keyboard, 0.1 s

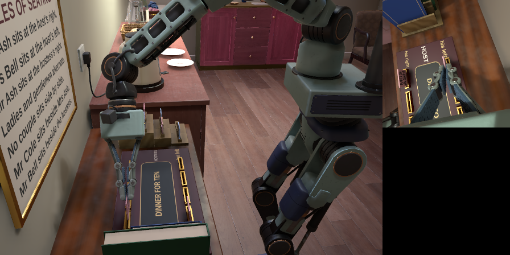R -141 469 581, 7 87 -49, -99 1 -12, 2. Base. Camera 483, 1 46 89, 100 -1 0

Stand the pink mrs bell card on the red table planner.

> s1 x2
